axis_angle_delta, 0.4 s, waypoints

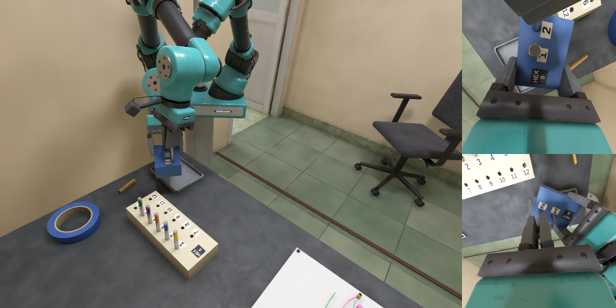R 727 -52 182, 7 -15 -99, -76 -65 5, 7. L 663 -78 106, 49 8 -87, 17 -98 0, 70. Camera 1277 34 542, -80 11 -59, 8 99 7

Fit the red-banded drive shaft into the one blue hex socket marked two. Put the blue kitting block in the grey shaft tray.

right position: -0.1 -0.2 -0.2; rotation: 0.13 -0.23 0.97 0.8; gripper: 0.0
left position: 0.0 -0.1 0.3; rotation: 0.00 -0.82 0.58 0.8; gripper: 6.0
